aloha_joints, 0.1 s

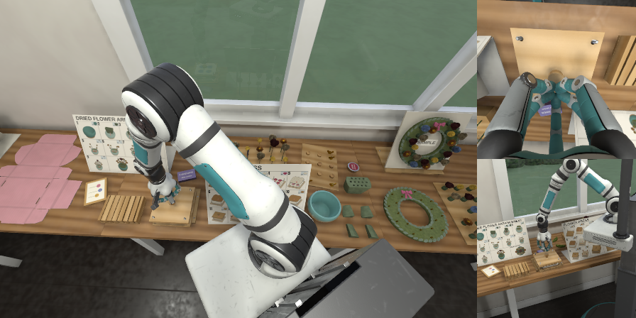R joints -25 41 113 0 27 21, 487 204 119, -1 -1 -100, 100 8 -1, 6, tips 0 -14 141, 8 -4 140, 5 7 140, -7 8 140, -10 -4 140. Torso joints 807. Base. Camera 5 152 942, 49 -30 -82, -52 -86 0
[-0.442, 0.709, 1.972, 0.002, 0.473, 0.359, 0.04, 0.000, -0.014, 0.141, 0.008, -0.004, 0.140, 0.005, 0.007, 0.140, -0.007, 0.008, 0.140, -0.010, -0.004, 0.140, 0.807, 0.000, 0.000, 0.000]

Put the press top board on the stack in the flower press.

[-0.374, 0.610, 1.976, -0.004, 0.534, 0.175, 0.00, 0.000, -0.015, 0.142, 0.007, -0.003, 0.140, 0.005, 0.006, 0.140, -0.005, 0.007, 0.140, -0.010, -0.003, 0.140, 0.807, 0.000, 0.000, 0.000]
